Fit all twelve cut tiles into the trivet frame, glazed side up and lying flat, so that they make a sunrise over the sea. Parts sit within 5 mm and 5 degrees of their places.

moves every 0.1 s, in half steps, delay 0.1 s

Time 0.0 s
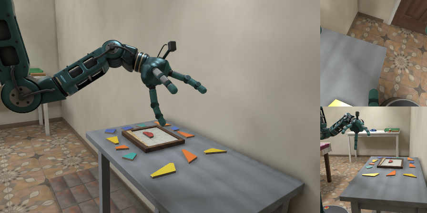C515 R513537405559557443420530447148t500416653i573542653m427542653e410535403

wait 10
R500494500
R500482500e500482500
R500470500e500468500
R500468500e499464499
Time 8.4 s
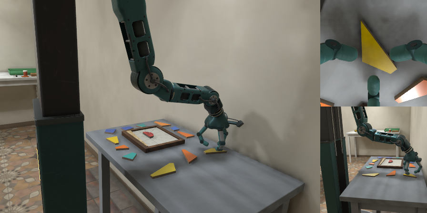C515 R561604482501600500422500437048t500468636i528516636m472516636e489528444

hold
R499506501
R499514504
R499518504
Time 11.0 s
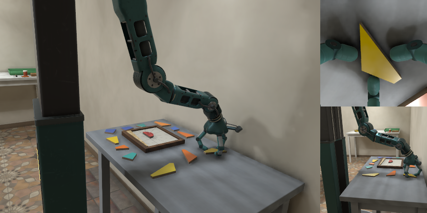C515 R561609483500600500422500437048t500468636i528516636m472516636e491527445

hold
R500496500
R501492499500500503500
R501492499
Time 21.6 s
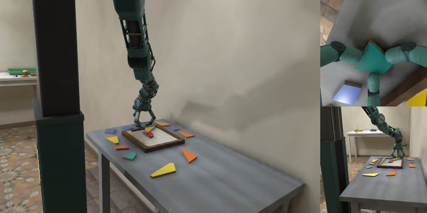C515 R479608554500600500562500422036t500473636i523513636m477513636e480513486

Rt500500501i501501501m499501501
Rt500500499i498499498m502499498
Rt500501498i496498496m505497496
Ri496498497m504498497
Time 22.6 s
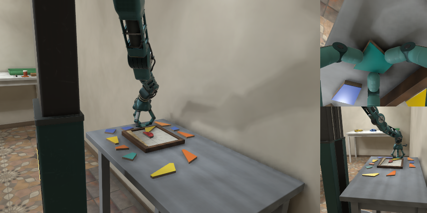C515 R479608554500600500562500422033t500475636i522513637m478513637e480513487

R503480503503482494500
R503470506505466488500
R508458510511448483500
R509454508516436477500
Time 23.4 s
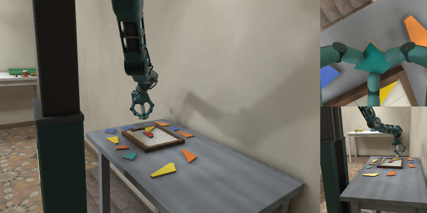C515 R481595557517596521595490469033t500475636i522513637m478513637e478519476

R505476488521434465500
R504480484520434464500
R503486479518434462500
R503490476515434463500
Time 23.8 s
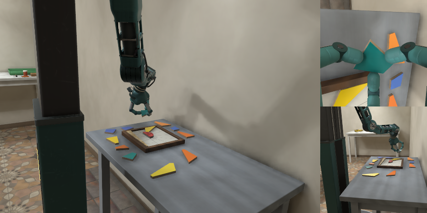C515 R482589555524586546594467513033t500475636i522513637m478513637e476524466

R500494473511436461500
R497498470510436460500
R496500466507434457500
R494502465504434457500
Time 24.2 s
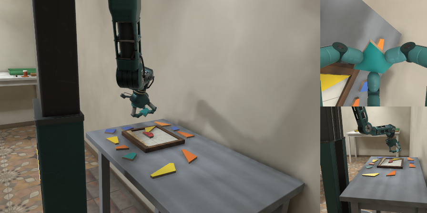C515 R483587550520574564566442547033t500475636i522513637m478513637e474528456

R494502465502434456500
R493502466501436457500
R493500466497436456500
R493500466497436456500
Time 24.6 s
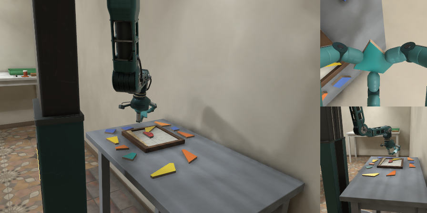C515 R481587543509568573517427566033t500475636i522513637m478513637e472529447

R493502466494436456500
R493502466491436457500
R496500469490434458500
R497504468487434461500
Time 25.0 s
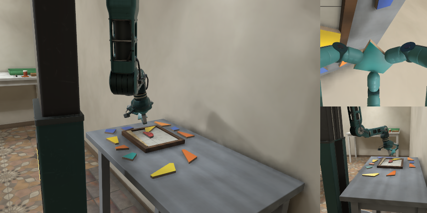C515 R479587536497570571463433565033t500475636i522513637m478513637e472530440

R497506468486434462500
R497508468483436463500
R499510469480434463500
R499512469479436464500
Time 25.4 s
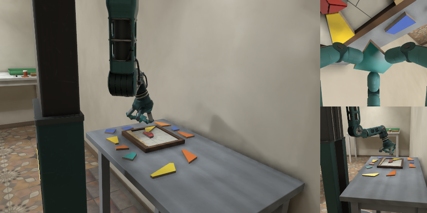C515 R479589528486580559421455542033t500475636i522513637m478513637e471530436

R500516467474434466500
R500518467473436467500
R502518472472436469500
R503522470470436470500
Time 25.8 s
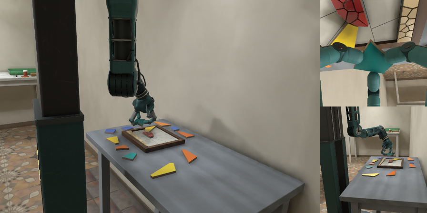C515 R479592521485592536402482504033t500475636i522513637m478513637e471530435

R502524472469434472500
R502524472469436474500
R502520477474446479500
R504518484481462485500
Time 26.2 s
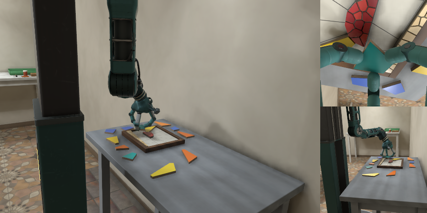C515 R479597515494599510408498460033t500475636i522513637m478513637e471530437

R502510491491480492500
R500502497497492497500
hold
R500500500
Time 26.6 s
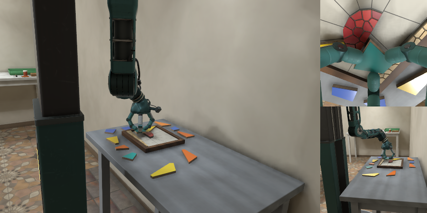C515 R480600512500600500417500444033t500476636i522513637m478513637e471530437

hold
R500504500
R500508500500498500500
R500508500
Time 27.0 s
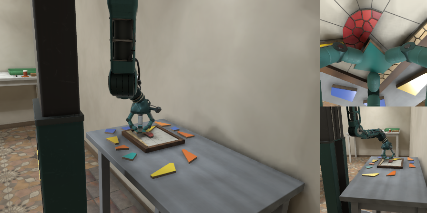C515 R480600512500600500417500444033t500476636i522513637m478513637e471530437

R501508499
R500510500
R500512500
hold
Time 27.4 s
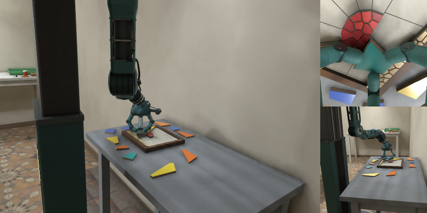C515 R480602512500600500418500443033t500476636i522513637m478513637e471530438

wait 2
R500500500t500501500i497498499m503498499
Rt500500501i499500500m501500500
Rt500499500i501501500m499501500
Rt500498500i502501500m498501500
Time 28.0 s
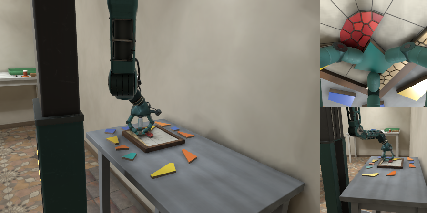C515 R480603512500600500418500443033t500475637i522513637m478513637e471530438

Rt500497500i503502500m497502500
Rt500497500
hold
hold
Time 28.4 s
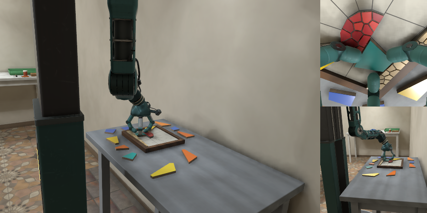C515 R480603512500600500418500443040t500472637i525514637m476514637e471530438

Rt500499500
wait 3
R500496500
R503490503
R512476514506502500500
R524466527510506501500
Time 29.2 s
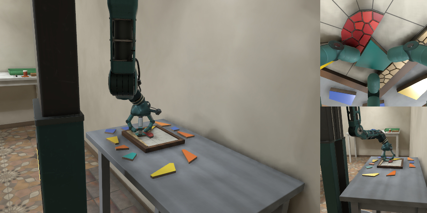C515 R480602512500600500418500443041t500471637i525514637m475514637e471530438

R543462545511508499500
R558464561509506502500
R567476569496504507500
R565490565483500509500
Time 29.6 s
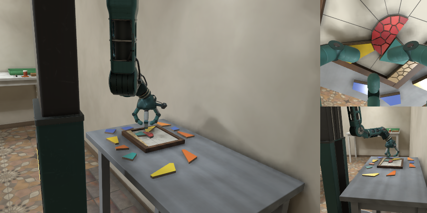C515 R488595521499600507415503447041t500471637i525514637m475514637e471530442

R555496550481498509500
R540498534485498511500
R521498516492498506500
hold
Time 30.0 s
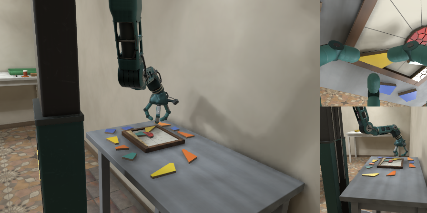C515 R499593532492600496416491447041t500471637i525514637m475514637e476526460

hold
hold
hold
hold
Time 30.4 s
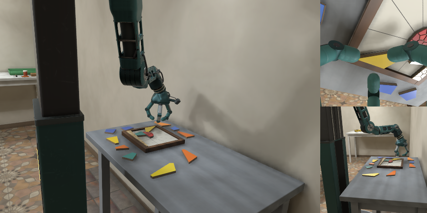C515 R500593532491599494416490447041t500471637i525514637m475514637e477526462

hold
R499502501
hold
hold
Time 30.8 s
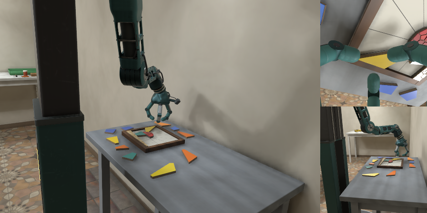C515 R500593532491599494416490447041t500471637i525514637m475514637e477526462

hold
Rt500496502i503502502m497502502
Rt500478510i518511510m481511510
Rt500449510i544526511m456526511
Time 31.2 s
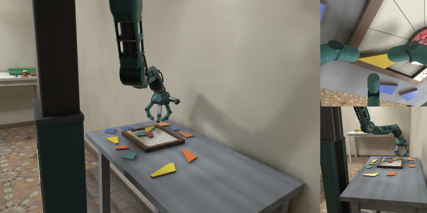C515 R500593532491599494416490447045t500469638i527515638m474515638e477526462

Rt500435500i556532502m444532502
Rt500445490i549528492m452528492
Ri532518487m468518487
Rt500487492
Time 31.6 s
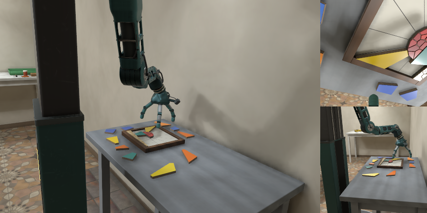C515 R500593532491599494416490447148t500400640i585549643m416549643e477526462

Rt500495497m493504496
hold
R503514500
R504540501
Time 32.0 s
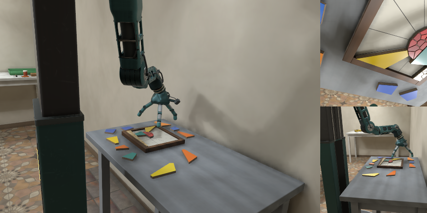C515 R500594532491599494416490447148t500392635i594554638m405555637e477526462

R504552501
R501546501
R501534501
R500526500
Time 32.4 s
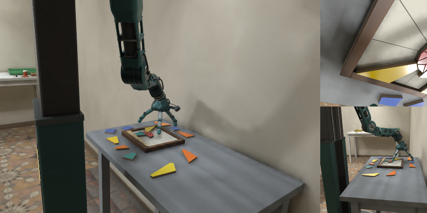C515 R500603533491599494416489447148t500392635i594554638m405555637e477525464

R497516497
R490508493
R484506488
R481504488
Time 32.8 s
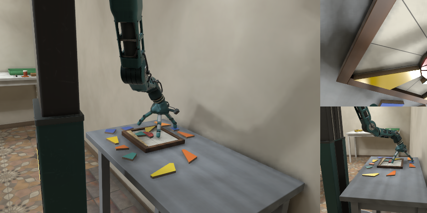C515 R499606532492600495416491447148t500389634i594554638m405555637e477525465

R484504488t500503502
R490502493t500504503
R496494496t500505503
R497482497t500505503
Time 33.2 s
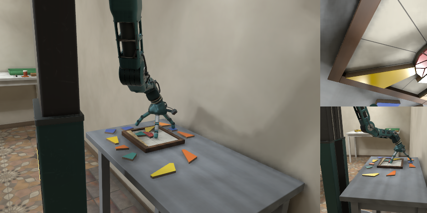C515 R497606531492600495416491447148t500389634i594554638m405555637e476526462

R499464499t500504503
R500442500t500501500
R500444500t500498499
R501468499
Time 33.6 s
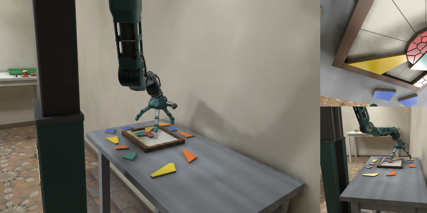C515 R497597531492600495416490447148t500394637i594554638m405555637e476526460

R500492497
hold
hold
Rt500501501i500500501m501499501
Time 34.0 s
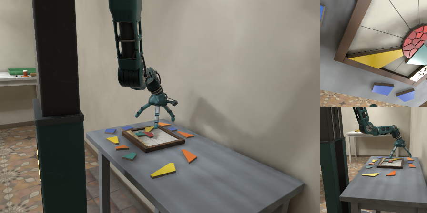C515 R497595530491599494416490447148t500392635i594554638m405555637e476527459

Rt500506506i495497505m506496505
Rt500515512i487492511m514492511
Rt500521514i481489513m519489513
Rt500518511i483490510m517490510
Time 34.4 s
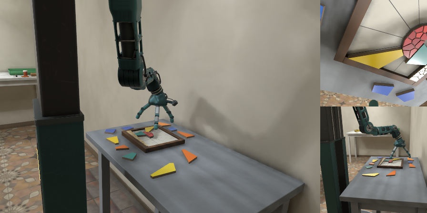C515 R497595530491599494416490447148t500401644i587550644m413550644e476527460

Ri489494506m511494506
hold
hold
hold
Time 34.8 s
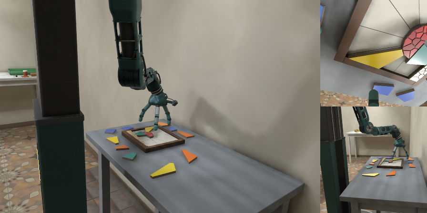C515 R497595530491599494416490447148t500416652i573542652m427542652e476527460

R504498504501500499500t500505500i495497500m506497500
R509496508504500496500t500511500i490494500m510494500
R515494511505500494500t500510500i490494500m510494500
R518494513507500493500t500509500i490494500m510494500
R520494513507500493500t500506500i490494500m510494500
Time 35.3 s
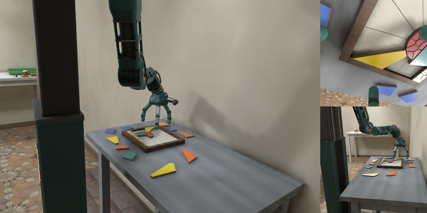C515 R499594532494600497416493446131t500426653i564537653m436537653e476527460

R520494513505500494500t500506500i490494500m510494500
R521494516505500494500t500506500i490494500m510494500
R521494516504500493500t500507500i490494500m510494500
R520496513504500493500t500508500i490494500m510494500
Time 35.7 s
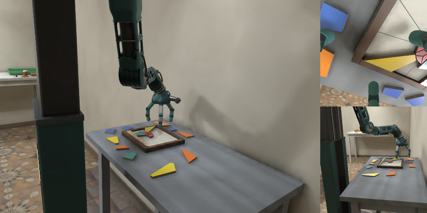C515 R503593535498600501416499446108t500434653i552530653m448530652e476526461

R520498513505500494500t500508500i490494500m510494500
R520500513504500496500t500509500i490494497m510494496
R522500515503500497500t500509500i490494492m510494492
R523502513501500496500t500509500i490494488m510494488
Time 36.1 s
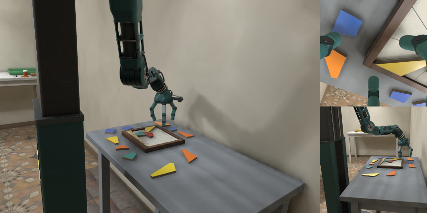C515 R507592538503600504416504446083t500443653i540523652m460523652e477526462

R522502515t500510499i493496489m505497493
R519504512499498499500t500512492m504498493
R519506512499498499500t500512489i497499495m503498495
R519510509499498499500t500511486
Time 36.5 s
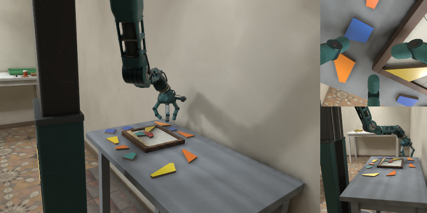C515 R512593541504600504416506446059t500457651i530517639m470518641e479524466

R517512508497498500500t500507496i496498497m503498498
R515512508499496501500t500498501i500500499m500500499
R513514506499496501500t500500499
R513516504499498501500t500501498i499500500m501500499
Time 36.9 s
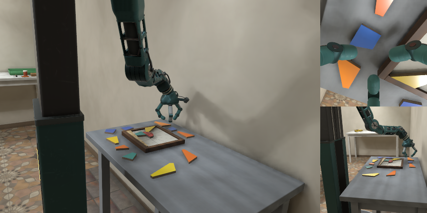C515 R515595542504600502417505444047t500466641i527515636m473516637e481522470

R512514505499498501500t500503499i496498499m504498498
R510516504497496503500t500501498i501500500m499500500
R509516505
R507518504500496503500
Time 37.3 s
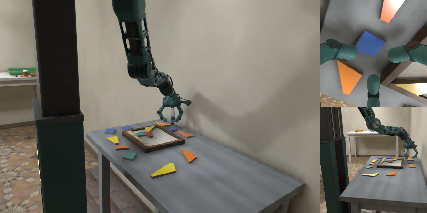C515 R518599543503600501418503442044t500467640i525515636m474515636e483521473

R506518503500494503500t500500498
R504516501499494501500
R504516501499494501500
R504514501
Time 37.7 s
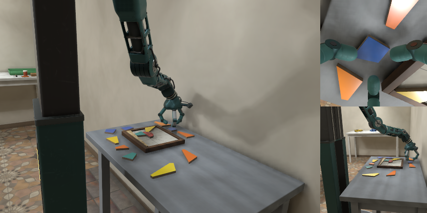C515 R519602544501600500421501439048t500467637i528516636m472516636e485519476

R504510501
R501504499500498500500
R500502500
hold
